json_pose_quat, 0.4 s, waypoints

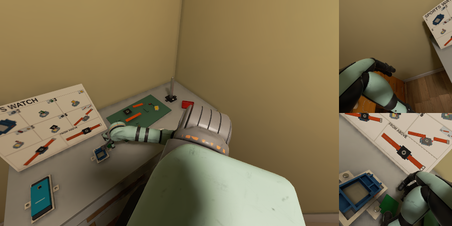R 470 -236 816, 7 23 -97, 96 -29 0, 32, tips 13 9 91, 13 70 92, 6 36 62. L 445 320 1257, 0 0 -100, -100 0 0, 81, tips 13 10 103, 18 -89 104, 3 -90 105. Base. Head -67 46. Camera 54 -74 1440, 23 -64 -74, -92 -39 6
{"right": {"position": [0.470, -0.236, 0.816], "rotation": [0.072, -0.798, -0.591, -0.096], "gripper": 0.032, "thumb": [0.013, 0.009, 0.091], "index": [0.013, 0.070, 0.092], "middle": [0.006, 0.036, 0.062]}, "left": {"position": [0.445, 0.320, 1.257], "rotation": [0.001, -0.708, 0.707, 0.000], "gripper": 0.081, "thumb": [0.013, 0.010, 0.103], "index": [0.018, -0.089, 0.104], "middle": [0.003, -0.090, 0.105]}, "base": [0.000, 0.000, 0.000], "head": [-1.169, 0.804]}

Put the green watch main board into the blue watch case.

{"right": {"position": [0.469, -0.237, 0.806], "rotation": [0.073, -0.799, -0.589, -0.097], "thumb": [0.012, 0.008, 0.092], "index": [0.013, 0.071, 0.092]}, "head": [-1.167, 0.804]}
